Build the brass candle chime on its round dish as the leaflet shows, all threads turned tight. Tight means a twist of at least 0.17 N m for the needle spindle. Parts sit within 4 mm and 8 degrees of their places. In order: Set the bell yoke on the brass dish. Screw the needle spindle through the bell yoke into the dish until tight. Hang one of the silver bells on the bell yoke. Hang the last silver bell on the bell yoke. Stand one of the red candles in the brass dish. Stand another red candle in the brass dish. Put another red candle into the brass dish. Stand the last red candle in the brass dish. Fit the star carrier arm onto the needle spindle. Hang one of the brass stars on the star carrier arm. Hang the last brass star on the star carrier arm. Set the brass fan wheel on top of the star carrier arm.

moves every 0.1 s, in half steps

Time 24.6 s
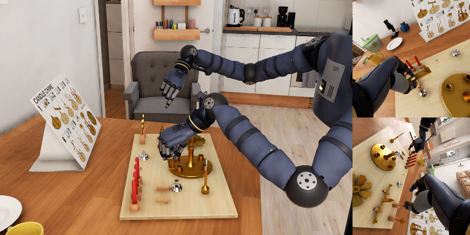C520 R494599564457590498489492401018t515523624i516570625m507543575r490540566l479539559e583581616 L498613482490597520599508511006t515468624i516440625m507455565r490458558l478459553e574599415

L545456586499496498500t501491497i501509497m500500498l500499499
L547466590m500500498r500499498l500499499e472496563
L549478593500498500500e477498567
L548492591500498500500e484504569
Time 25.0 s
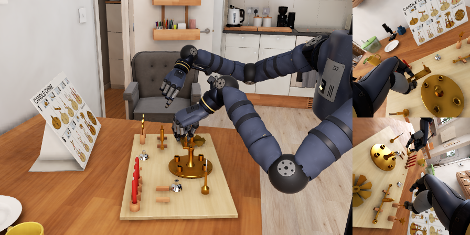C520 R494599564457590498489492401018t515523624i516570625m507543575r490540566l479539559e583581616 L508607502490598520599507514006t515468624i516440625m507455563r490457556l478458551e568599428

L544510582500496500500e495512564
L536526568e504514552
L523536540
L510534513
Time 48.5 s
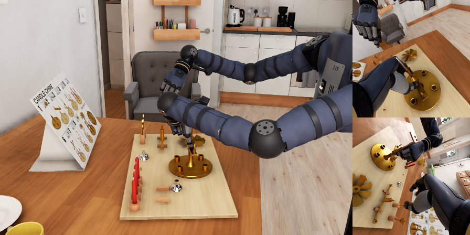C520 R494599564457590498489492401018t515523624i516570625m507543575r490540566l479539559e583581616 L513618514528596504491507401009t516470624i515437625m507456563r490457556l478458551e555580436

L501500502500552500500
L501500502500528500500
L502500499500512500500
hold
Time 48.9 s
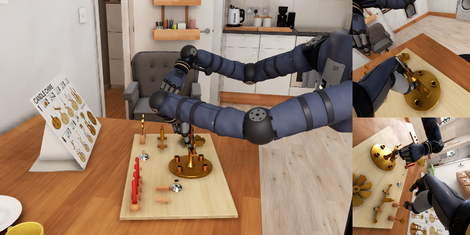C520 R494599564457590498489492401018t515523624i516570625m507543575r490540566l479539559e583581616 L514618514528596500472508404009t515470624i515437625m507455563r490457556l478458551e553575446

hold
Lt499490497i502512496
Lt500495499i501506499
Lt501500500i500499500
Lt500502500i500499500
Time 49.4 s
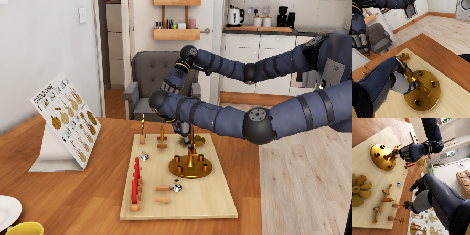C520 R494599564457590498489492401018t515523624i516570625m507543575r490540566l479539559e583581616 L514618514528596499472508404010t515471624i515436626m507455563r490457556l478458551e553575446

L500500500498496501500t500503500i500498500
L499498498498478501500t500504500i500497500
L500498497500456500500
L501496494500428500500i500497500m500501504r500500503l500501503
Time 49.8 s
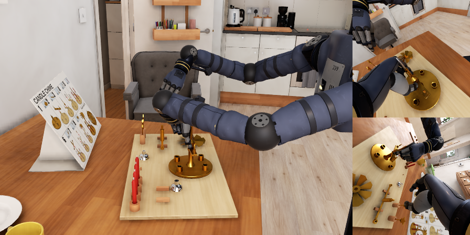C520 R494599564457590498489492401018t515523624i516570625m507543575r490540566l479539559e583581616 L513618514527596503488506401016t515475624i515432626m507455563r490457556l478458551e554578439

L502496493500406500500m500502507r500501504e536534388
L502498493502404499500m500501507r500502507l501502506
L505500496503410500500m500500503l501501503e536524428
L506500498500414500500m500500502r499499503
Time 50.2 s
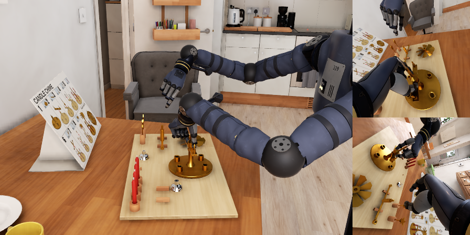C520 R494599564457590498489492401018t515523624i516570625m507543575r490540566l479539559e583581616 L514617513520596519553506415016t515475624i515430626m507457570r490459563l479460556e562584419

L506498498500416500500m500500502r500500502l500500502
L504498499500414500500r500500502
L504502499500406500500m499500502r500501502
L504500502501398502500m499500502l500500502
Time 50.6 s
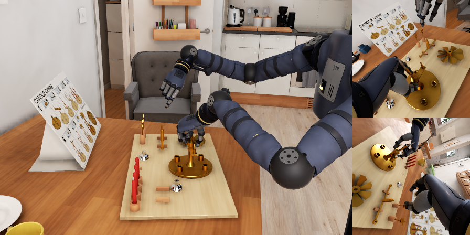C520 R494599564457590498489492401018t515523624i516570625m507543575r490540566l479539559e583581616 L514617513504596527593506465016t515475624i515430626m507457572r490459565l478460558e566590418

L504500502501394502500
L504500502500396500500t500496500i500505500m500499502l501501501
L504502502497414500500i500506500m500499501
L504504502497436500500t500496500i500507500
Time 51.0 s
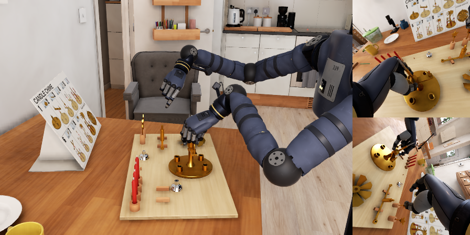C520 R494599564457590498489492401018t515523624i516570625m507543575r490540566l479539559e583581616 L514617514484596524593507535013t515473624i515434626m506457574r490460566l479461559e566598436

L503504500497460500500t500501500i500507500
L502504499499480498500i501507500
L502502499499494498500t501495499i501505498
L503502500499506498500t501490498i502510496m500500497r500500498l500499498
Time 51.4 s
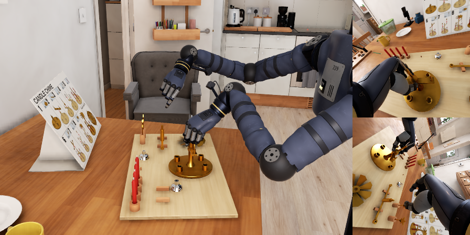C520 R494599564457590498489492401018t515523624i516570625m507543575r490540566l479539559e583581616 L514617513480596521585507552011t515473624i516438626m506457574r490460566l479461559e566599443

L501502502497522500500t501486497i502513495r500500497l501500497
L499500498500540500500m500500497r500500497l501500497
L496500498500564500500m500500497r500500497l501500497e498484424
L496500498500582500500t500489497m500500497r500500497
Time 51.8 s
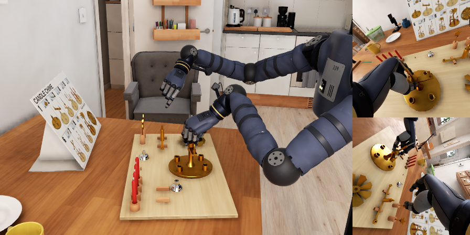C520 R494599564457590498489492401018t515523624i516570625m507543575r490540566l479539559e583581616 L514618514486596525597507525009t516471624i516438626m506456570r490460562l479461556e566598433

L496500498500590500500m500500497r500500497l500500498
L497502500502592499500m500500497r500500497l500500498
L497502500502592499500
L497502500500590500500m500500497r500499498l500499498
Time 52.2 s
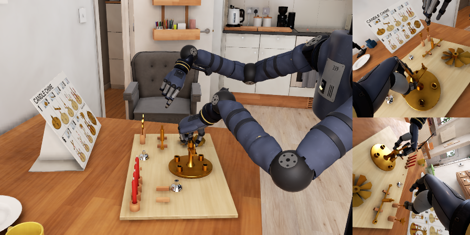C520 R494599564457590498489492401018t515523624i516570625m507543575r490540566l479539559e583581616 L514618514505596527591507459009t516470624i516437626m506456567r490460559l479461553e566591418

L496502501500586500500
L496502501502584499500m500500497r500499498
L497502502502584499500
L497502502500586500500m500499498r499499499l500499499
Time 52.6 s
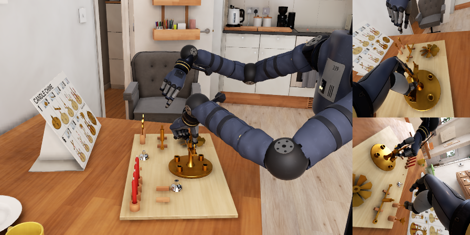C520 R494599564457590498489492401018t515523624i516570625m507543575r490540566l479539559e583581616 L514618514520596519550507414009t516470624i516437626m506456563r490459557l479460552e561583420

L498500504500588500500
L500500503500590497500
L500500503500578497500r500498499l500499500
L501500502500560500500
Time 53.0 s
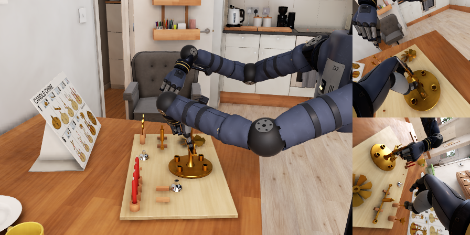C520 R494599564457590498489492401018t515523624i516570625m507543575r490540566l479539559e583581616 L513618514529596504490507401009t516470624i516437626m506455562r490458556l478458551e554578438

L503500500501538502500
L502500499500518500500
L500500497498506501500
L500500497498502501500
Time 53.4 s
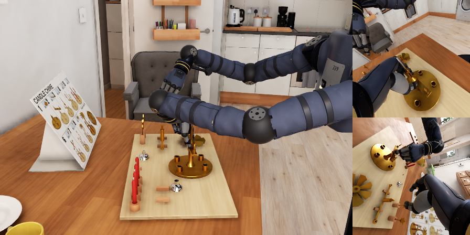C520 R494599564457590498489492401018t515523624i516570625m507543575r490540566l479539559e583581616 L514618514528596499472507404009t515470624i516437626m506455562r490457556l478458551e553575446

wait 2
Lt500493498i501509497
Lt500498500i500502500
Lt500501500i500499500
L499500498500496500500t500503500i500498500
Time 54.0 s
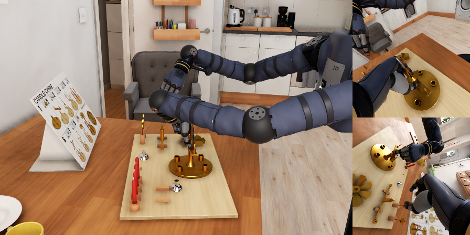C520 R494599564457590498489492401018t515523624i516570625m507543575r490540566l479539559e583581616 L514618514528596499472507404011t515471624i515435626m506455562r490457556l478458551e553575446

L499500498500478500500t500504500i500498500
L500498497500454500500t500505500i500495500m500500501r500501501l500500501
L501496494500426500500t500502500i500496499m500501505r500502504l501502503e525532396
L502496493500406500500m500501506r500501503l501503504
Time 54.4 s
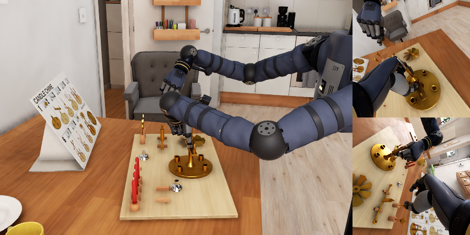C520 R494599564457590498489492401018t515523624i516570625m507543575r490540566l479539559e583581616 L513617514526596509513506401017t514475624i515431625m506456566r490458558l478459553e555579433

L505498494501404502500m500500506r500501506l500501504
L505500496501412502500m500500506l500500503e535522429
L506500498502416499500i500501500m500500502l500500503
L506498501502418499500m500500502r500500502
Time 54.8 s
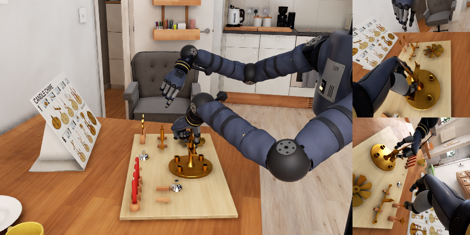C520 R494599564457590498489492401018t515523624i516570625m507543575r490540566l479539559e583581616 L514617513515596523571506430017t514475624i515430625m506456571r490459563l478460557e563584416

L504500499500416500500m500500502r500500502l500500502
L504502499500408500500l501500501e515542524
L504498499501400502500m500500502r500501501l501500501
L504498502500394500500t501501500r500501501
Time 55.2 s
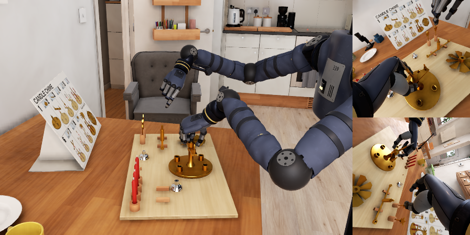C520 R494599564457590498489492401018t515523624i516570625m507543575r490540566l479539559e583581616 L514617513496596529599507491016t515475624i515431625m506456573r490460565l479460559e566592420

L504500502500394500500t501498500i500502500l500501501
L504502502498412501500t500496500i499504500
L504506502497434500500e494510579
L503506500496458498500t500496500i500504500
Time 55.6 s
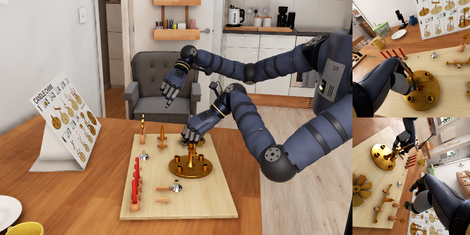C520 R494599564457590498489492401018t515523624i516570625m507543575r490540566l479539559e583581616 L515617514481596522588507547012t515472624i515434625m506456574r490460566l478461560e565598439

L500502500496478498500t500502500i500504500
L500500500499494498500i500504500
L500500500500504500500i500505500
L499502498500520500500t500497499i500503499
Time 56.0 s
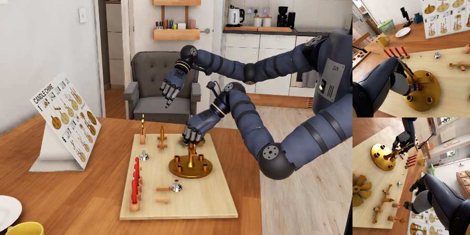C520 R494599564457590498489492401018t515523624i516570625m507543575r490540566l479539559e583581616 L514618514480596521587507549012t515474624i515437626m506456574r490460566l478461560e565598442

L500502500500538500500t501491499i501507498m500500498r500500498l501499498
L499500498500562500500t501487497i502511496m500500497r500500497
L496500498500580500500i502512496m500500497r500500497l501500497e501476412
L496500498500588500500t500488497i502513496m500500497r500500497l501500497
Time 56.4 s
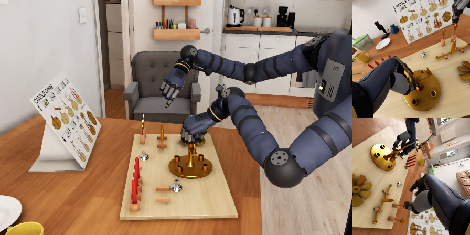C520 R494599564457590498489492401018t515523624i516570625m507543575r490540566l479539559e583581616 L514618514492596527600507503009t515471624i515438625m506456571r490460563l479461557e565595428

L497500500500592500500m500500497r500500497
L497500500499592498500i502512496m500500497r500500497l500500498
L497502500502592499500m500500497r500500497l500500498
L496502501502588499500
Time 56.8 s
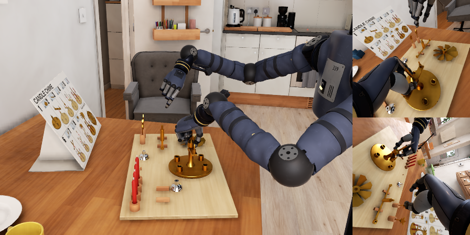C520 R494599564457590498489492401018t515523624i516570625m507543575r490540566l479539559e583581616 L514618514511596525579506440008t515470624i515437625m507456567r490460559l479461554e564587416

L496500501502584499500t501490497m500500497r500499498l500499498
L497500502502584499500
L497500502502586499500m500500497r500499498l500499498
L498500504500588500500
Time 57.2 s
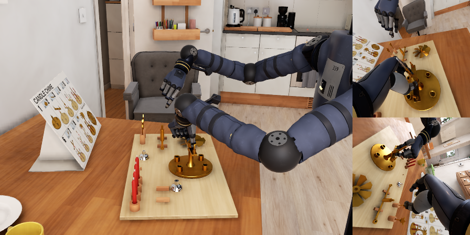C520 R494599564457590498489492401018t515523624i516570625m507543575r490540566l479539559e583581616 L513618514524596514529507405008t516470624i515437625m507456564r490459557l478459552e559581422

L499500506500590500500
L501500504502580499500t499490497m500499499r499498499l500499499
L501500502502562499500
L503498500500540500500i502514496
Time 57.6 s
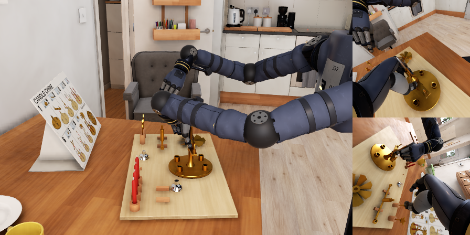C520 R494599564457590498489492401018t515523624i516570625m507543575r490540566l479539559e583581616 L514618514529596502481508402009t515470624i515437625m507455563r490458556l478458551e553576442

L502498499498520501500
hold
hold
Lt501493498i501510497
